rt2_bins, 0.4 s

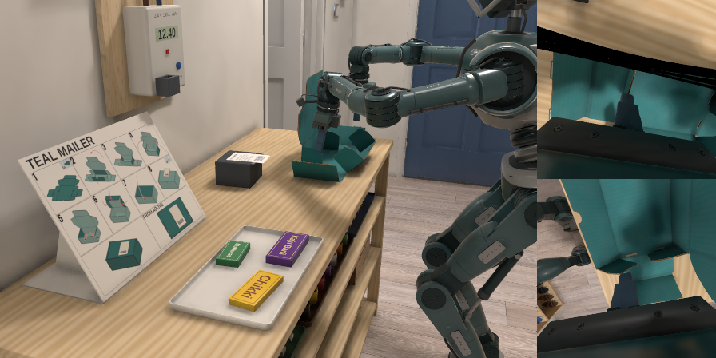R 472 -119 128, 0 0 -100, 100 0 0, 0. L 543 114 79, 17 -2 -99, -1 -100 2, 0. Base. Camera 150 1693 556, 32 -89 -34, -94 -34 0

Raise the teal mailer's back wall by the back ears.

0 129 129 127 128 128 128 254 128 128 128 128 128 128 254 128 128 128
